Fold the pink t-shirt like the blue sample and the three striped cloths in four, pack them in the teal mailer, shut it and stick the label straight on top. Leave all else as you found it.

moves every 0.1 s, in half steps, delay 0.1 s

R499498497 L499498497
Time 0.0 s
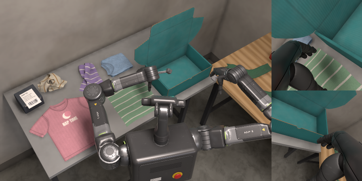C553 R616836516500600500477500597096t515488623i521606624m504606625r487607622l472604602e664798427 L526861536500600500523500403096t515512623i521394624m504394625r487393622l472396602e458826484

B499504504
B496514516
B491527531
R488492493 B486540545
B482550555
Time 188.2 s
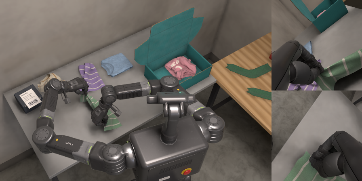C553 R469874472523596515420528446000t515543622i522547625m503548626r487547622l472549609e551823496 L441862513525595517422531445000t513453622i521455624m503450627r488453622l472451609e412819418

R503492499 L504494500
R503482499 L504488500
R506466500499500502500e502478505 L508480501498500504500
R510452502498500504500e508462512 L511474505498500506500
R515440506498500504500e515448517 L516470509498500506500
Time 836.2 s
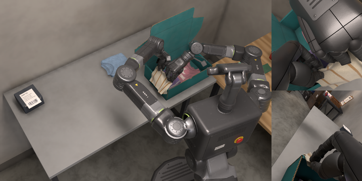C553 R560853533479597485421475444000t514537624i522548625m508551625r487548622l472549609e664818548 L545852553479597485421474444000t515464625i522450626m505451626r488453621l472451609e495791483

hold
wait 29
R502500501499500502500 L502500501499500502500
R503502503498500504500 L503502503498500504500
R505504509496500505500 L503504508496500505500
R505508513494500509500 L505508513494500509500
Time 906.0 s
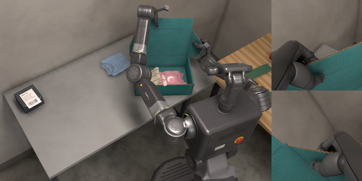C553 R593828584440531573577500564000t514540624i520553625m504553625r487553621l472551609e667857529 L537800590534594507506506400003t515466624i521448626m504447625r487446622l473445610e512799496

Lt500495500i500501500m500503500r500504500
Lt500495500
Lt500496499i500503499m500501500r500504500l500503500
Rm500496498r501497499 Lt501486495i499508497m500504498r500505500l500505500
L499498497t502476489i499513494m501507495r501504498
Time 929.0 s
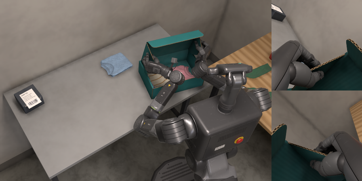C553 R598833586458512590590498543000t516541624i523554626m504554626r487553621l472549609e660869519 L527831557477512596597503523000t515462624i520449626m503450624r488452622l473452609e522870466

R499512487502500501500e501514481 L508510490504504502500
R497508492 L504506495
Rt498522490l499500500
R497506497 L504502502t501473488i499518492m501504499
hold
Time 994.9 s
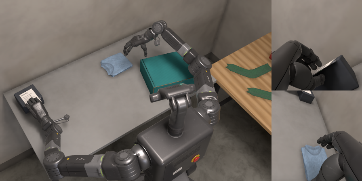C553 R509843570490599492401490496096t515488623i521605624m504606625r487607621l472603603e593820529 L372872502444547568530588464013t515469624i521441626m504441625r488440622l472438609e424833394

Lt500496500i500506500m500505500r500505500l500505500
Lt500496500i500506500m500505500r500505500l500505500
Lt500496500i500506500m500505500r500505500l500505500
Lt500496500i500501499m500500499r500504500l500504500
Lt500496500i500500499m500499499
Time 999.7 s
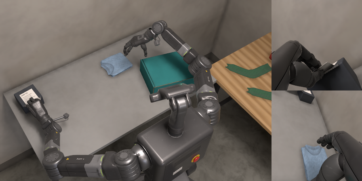C553 R509843570490599492401490496096t515488623i521605624m504606625r487607621l472603603e593820529 L371868503444547568530588463000t515460623i521450625m504450624r488451621l473451609e423831393

L495476507499500497500
L495476507
L495478507498500499500t503484494i499512495r500499500l500501500
L496480505498500499500
L497482503
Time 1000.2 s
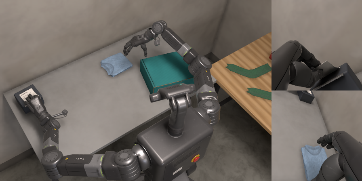C553 R509843571490599492401490496096t515488623i521605624m504606625r487607621l472603603e593820529 L370863504444549567531587462000t515460623i520450626m504449624r488453620l473451609e423829394

L497486501499500497500
L499490502
hold
hold
L501496498
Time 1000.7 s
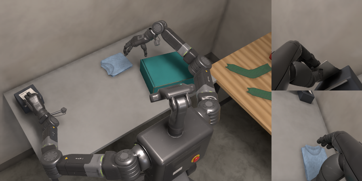C553 R509843570490599492401490496096t515488623i521605624m504606625r487607621l472603603e593820529 L369861505445550567532587462000t515460623i520450626m504449624r488452620l473452609e422828394

hold
hold
hold
hold
hold
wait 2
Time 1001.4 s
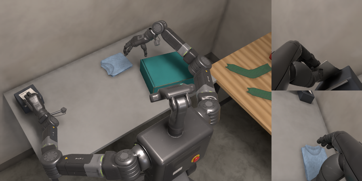C553 R509843570490599492401490496096t515488623i521605624m504606625r487607621l472603603e593820529 L369861505445550567532587462000t515460623i520450626m504449624r488452620l473452609e422828394

hold
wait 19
L503494499e498492506
L502488501
L500478500
L500470500
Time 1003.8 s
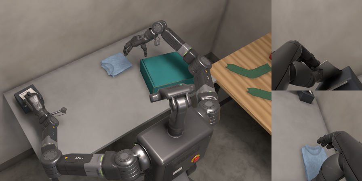C553 R509843570490599492401490496096t515488623i521605624m504606625r487607621l472603603e593820529 L369860505445550567532587462000t515460623i520449626m504449624r488452620l473452609e422827394

L501458498t502484494r500499500
L503450499
L512446498
L522438498
L541436500e492466482
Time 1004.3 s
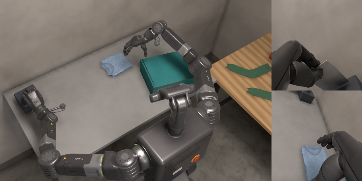C553 R509843570490599492401490496096t515488623i521605624m504606625r487607621l472603603e593820529 L371848505445550567532587462000t515459623i520449626m504449624r488451620l473452609e420822390

L559436498499502502500
L575446501
L580458500500504500500
L580470505
L579478507500504500500e499492502
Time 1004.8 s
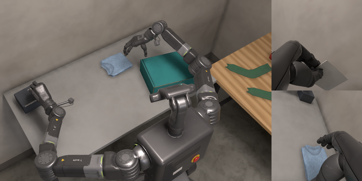C553 R509843570490599492401490496096t515488623i521605624m504606625r487607621l472603603e593820529 L387837505446550568531587461000t515459623i520449626m504449624r488451620l473452609e419816386

L587484510e499492513
L592484512e500492522
L598486514500502500500
L600488515500504500500
L604490516
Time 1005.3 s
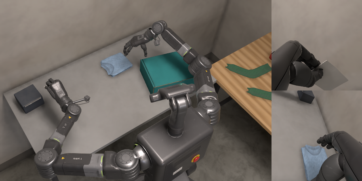C553 R509843570490599492401490496096t515488623i521605624m504606625r487607621l472603603e593820529 L407833508447550569530587460000t515459623i520449626m504449624r488451620l473452609e419816391

L605490519500504500500e506508548
L602492520e509504558
L604494521500502500500e512508561
L603496518500502500500e517512565
L600496519500504500500e520514567
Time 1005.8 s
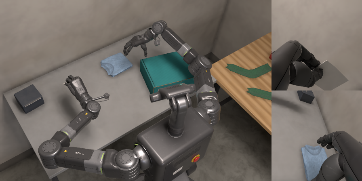C553 R509843571490599492401490496096t515488623i521605624m504606625r487607621l472603603e593819529 L432832513449550570529587460000t515459623i520449626m504449624r488451620l473452609e422818404

L596498520e523516570
L595498521500504500500e529516572
L595498521e533516574
L595498521e539514574
L595500521500502500500e543516574
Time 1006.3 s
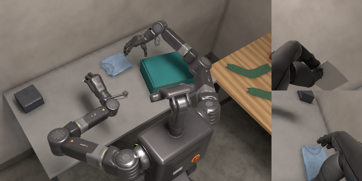C553 R509843571490599492401490496096t515488623i521605624m504606625r487607621l472603603e593820529 L459832518451550571528587459000t515459623i520449626m504449624r488451620l473452609e430822422

L594500523500504500500e549516572
L594500523e553516571
L594500523500504500500e558514569
L590500524e560512565
L586502522500504500500e560512559
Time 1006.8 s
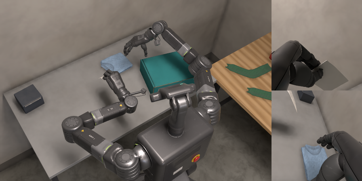C553 R509843571490599492401489496096t515488623i521605624m504606625r487607621l472603603e593820529 L482833524452550572527587458000t515459623i520449626m504449624r488451620l473452609e443825438

L574502519e555510551
L560500516e547508539
L540500508e533506524
L524500504t501485494r500499500e520504515
L511500500
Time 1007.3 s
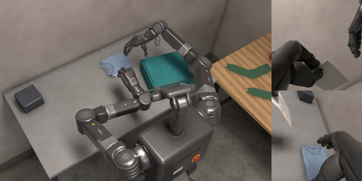C553 R509843571490599492401489496096t515488623i521605624m504606625r487607621l472603603e593819529 L495833528453550573527587458000t515459623i520449626m504449624r488451620l473452609e453827447

hold
hold
hold
hold
hold
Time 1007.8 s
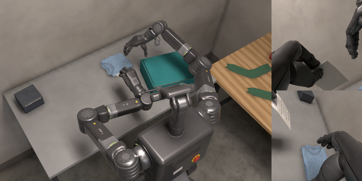C553 R509843571490599492401489496096t515488623i521605624m504606625r487607621l472603603e593820529 L496833528453550573527587458000t515459623i520449626m504449624r488450620l473452609e453827447

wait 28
B500494497
B500484491
B500472484
L509498504 B499461478
L509498504 B499453473
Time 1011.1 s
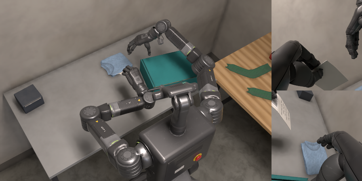C553 R520843576490599493401490499096t515488623i521605624m504606625r487607621l472603603e607820533 L505833534456550575525587457000t515459623i520449626m504449624r488450620l473452609e464827457

B498447470
B498445469
B498445469
B499447470
B499452473
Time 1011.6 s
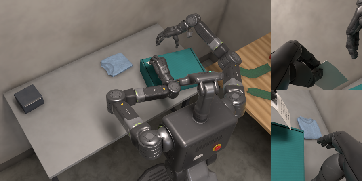C553 R565843594489599494401489510096t515488623i521605624m504606625r487607621l472603603e645820542 L545833554464550579520587454000t515459623i520449626m504449624r488450620l473452609e494827482

B499459477
B499468481
Lm500505498 B499479487
B500491495
hold
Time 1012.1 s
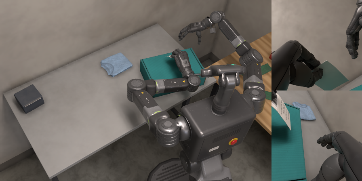C553 R592843602488599494402489517096t515488623i521605624m504606625r487607621l472603603e664820544 L570833564470550581517587453000t515459623i520449626m504449625r488450620l473452609e510827493

hold
hold
L507498499500502500500
hold
hold
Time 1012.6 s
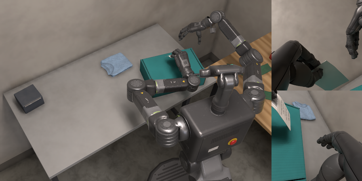C553 R591843602488599494402489517096t515488623i521605624m504606625r487607621l472603603e664820544 L569833564470550581517587453000t515459623i520449626m504449625r488450620l473452609e510827493

hold
hold
R499496497 L499498497
hold
hold
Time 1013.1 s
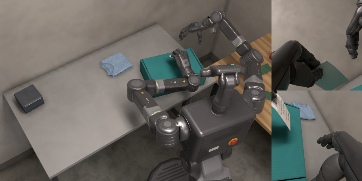C553 R591843602488599494402490517096t515488623i521605624m504606625r487607621l472603603e664820544 L569833564470550581517586453000t515459623i520449626m504449625r488450620l473452609e510827493

hold
hold
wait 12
Lt501486495m501506497
hold
hold
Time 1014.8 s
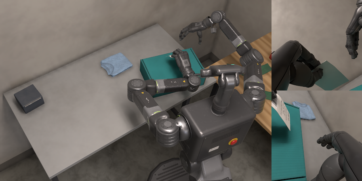C553 R591843602488599494402489517096t515488623i521605624m504606625r487607621l472603603e664820544 L569833564470550581517587453000t515460623i520449626m504449625r488450620l473452609e510827493

hold
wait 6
R497498497t500510502i500497501m500496500r500496500l500497502 L499500497
Rt500516502i500491501m500490500r500490500l500492504 L498502499
R494500493501502498500t500516501i500487501m500488500r500488500l500490505 L497508503502500501500
R493502491502504496500t500512500i500488500m500488500r500488500l500491504 L496512505503502503500
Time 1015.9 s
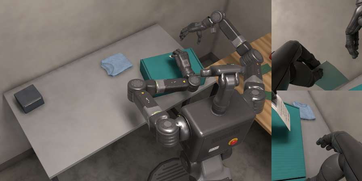C553 R591843602489599495402490518075t515504625i521593626m504595625r487595622l472595607e664820544 L569835564470550582516587453000t515460623i520449626m504449625r488450620l473452609e510828493

R487502488502506496500t500511500i500490500m500488500r500488500l500491503 L496518505505502504500
R486502488502508496500t500513500i500489500m500488500r500488500l500489501 L496520505
R483504484500508494500t500515500i500489500m500488500r500488500l500488500 L496524505503502503500
R483506484500508494500t500511500i500489500m500488500r500488500l500490500 L497526503503502503500
R481506484500508494500t500509500i500488500m500488500r500488500l500489500 L498526499
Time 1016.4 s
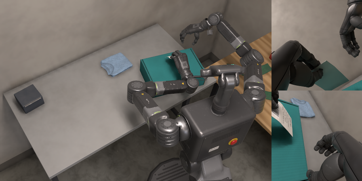C553 R588845599493600496403494523041t515522625i521578626m504578625r487578622l472579609e664820544 L568840566470547583513588455000t515460623i520449626m504449625r488450620l473452609e510830492

R481506484500510494500t500509500i500487500m500488500r500488500l500488500 L499526497502500501500e504510500
R479506483500510494500t500509500i500487500m500488500r500488500l500489500 L502524496502500501500e506508500
R477506482501512492500t500504499i500496499m500498499r500494500l500495500 L501524492e505510498
R477506482501512492500t502518494i500489497m500495498r500495500l500496500 L503522488
R476508479501512492500t500502500i500497500m500496500 L502524484
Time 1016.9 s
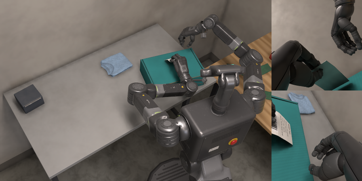C553 R583847596498600496405500532014t515535623i521562625m504565624r487563622l472565609e663820544 L568846565470546584513589456000t515460623i520449626m504449625r488450620l473452609e511833491

R477508482501510492500t501511496i500492498m500496499 L504524484
R477508482500510494500t499492503i500502501m500501501 L504524484e504528491
R479508483500510494500t500499500i500499500m499500500 L504522484498500499500e505532487
R479508483500510494500t501511496i500494498m500496499 L504522484e503532486
R479504483501510492500t500499500i500501500m500501500 L503520486496500498500
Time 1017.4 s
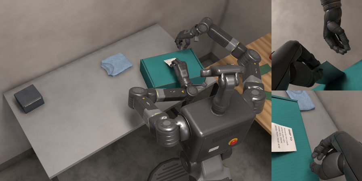C553 R577850592504600496409505541000t516543621i521555623m504560624r487561622l473563609e661821544 L570853562470547583513588455000t515460623i520449626m504449625r488450620l473452609e512840489

R479506483499510491500t500506498i500498499m500499499 L503522488496500498500
R481506484499508493500t499490503i500505502m500500501 L501518492496500498500
R484506487500506496500m500499501 L500516494496500498500
R490504492500506496500 L500510496496500498500
R494500493 L500506496
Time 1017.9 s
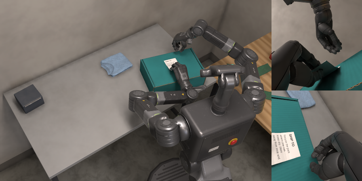C553 R574852590509599495412510546011t515534624i521560625m504561625r487561622l473563609e657820545 L570857561471549582514587452000t515460623i520449626m504449625r488450620l473452609e512843488

L499502497498500499500
hold
hold
hold
hold
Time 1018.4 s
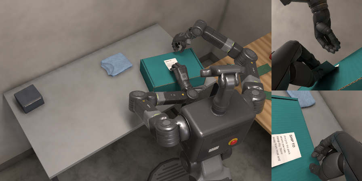C553 R574852589509599495412511547012t515533624i521560625m504561625r487561622l473563609e657820545 L570858560471550581514586452000t515460623i520449626m504449625r488450620l473452609e512843487

R497498497
R495496496
hold
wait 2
R498500495
R495500491500502500500
